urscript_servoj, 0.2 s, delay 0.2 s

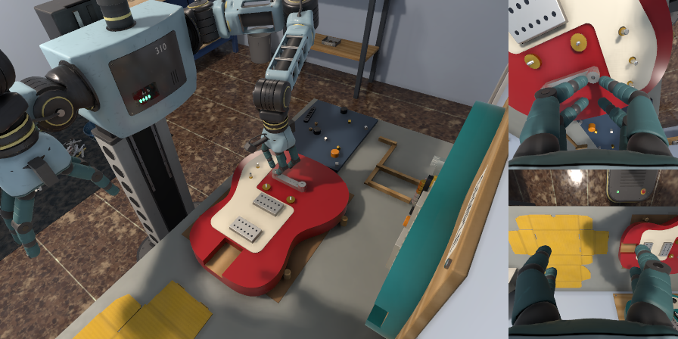R joints 0 109 28 113 -61 107 122, 354 -361 321, 0 0 -100, 0 100 0, 112, tips 19 -66 131, 19 66 131, -19 66 131, -19 -66 131. L joints 98 32 -106 109 -90 81 -125, 425 97 81, 3 8 -100, -93 36 0, 14, tips 18 15 131, 19 -15 131, -19 -15 131, -19 15 131. Torso joints 675. Base. Camera 776 -415 684, -47 53 -71, 80 60 -7
servoj([0.0024, 1.8963, 0.4909, 1.9700, -1.0585, 1.8630, 2.1291]) # right
rq_move(0) # right
set_thumb([0.019, -0.066, 0.131]) # right
set_index([0.019, 0.066, 0.131]) # right
set_middle([-0.019, 0.066, 0.131]) # right
set_ring([-0.019, -0.066, 0.131]) # right
servoj([1.7134, 0.5647, -1.8465, 1.9067, -1.5729, 1.4158, -2.1764]) # left
rq_move(223) # left
set_thumb([0.018, 0.015, 0.131]) # left
set_index([0.019, -0.015, 0.131]) # left
set_middle([-0.019, -0.015, 0.131]) # left
set_ring([-0.019, 0.015, 0.131]) # left
set_torso([0.675])
set_base([0.000, 0.000, 0.0000])

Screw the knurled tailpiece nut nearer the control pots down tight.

servoj([0.0022, 1.8953, 0.4902, 1.9713, -1.0594, 1.8624, 2.1297]) # right
servoj([1.7081, 0.5653, -1.8428, 1.9013, -1.4850, 1.4253, -1.1343]) # left
rq_move(222) # left
